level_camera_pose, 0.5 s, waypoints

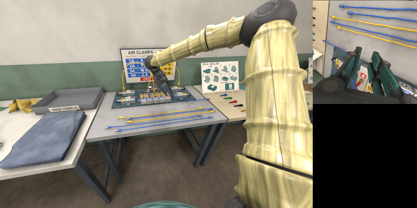R 82 355 679, 49 87 4, -86 49 -12, 27. Base. Head -18 34. Camera 510, 0 57 82, 100 0 0
R521589420549587504414549488027 B500500500 E500500

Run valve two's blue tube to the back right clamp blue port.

R558589423566575496440550437027
